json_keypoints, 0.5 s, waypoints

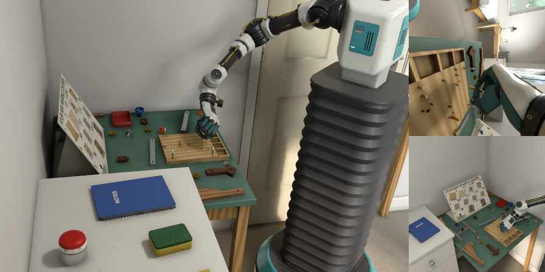R 370 -449 77, 65 -14 -74, 21 98 0, 0, tips 18 37 106, 19 53 108, 6 43 68, -10 41 61, -21 40 55. Base. Camera 1648 499 978, -71 -51 -49, -61 79 6
{"arm": {"points": [291.2, -431.8, 166.6, 367.5, -458.6, 77.3, 371.7, -439.0, 77.3], "thumb": [17.7, 36.7, 106.0], "index": [19.0, 52.7, 107.8], "middle": [6.5, 43.4, 68.5], "ring": [-9.8, 40.9, 60.8], "little": [-21.3, 40.5, 55.1]}, "base": [0.0, 0.0, 0.000]}

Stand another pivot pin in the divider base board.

{"arm": {"points": [297.3, -426.1, 128.2, 377.0, -456.0, 43.0, 381.8, -436.6, 43.0], "thumb": [17.8, 37.7, 105.4], "index": [19.2, 51.2, 107.2], "middle": [6.4, 43.4, 68.8], "ring": [-9.9, 41.0, 60.6], "little": [-20.5, 40.2, 55.4]}, "base": [-0.1, 0.1, 0.000]}
